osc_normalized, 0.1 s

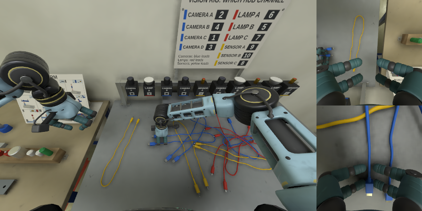R 422 -15 -8, 0 0 -100, -100 -6 0, 11, tips 19 -13 109, 19 14 108, -19 15 108, -19 -15 109. L 345 288 236, -1 0 -100, 0 100 0, 25, tips 19 21 109, 19 -21 109, -19 -21 109, -19 21 109. Base. Head 0 47. Camera 132 2 574, 68 0 -73, 0 -100 0

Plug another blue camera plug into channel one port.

[0.000, 0.000, 0.000, 0.000, 0.000, 0.000, 0.94, 0.000, 0.010, 0.000, 0.000, -0.011, 0.001, 0.000, 0.015, 0.003, 0.000, -0.012, 0.003, 0.000, 0.000, 0.000, 0.000, 0.000, 0.000, 0.54, 0.000, 0.000, 0.000, 0.000, 0.000, 0.000, 0.000, 0.000, 0.000, 0.000, 0.000, 0.000, 0.000, 0.000, 0.000, 0.000, 0.000]
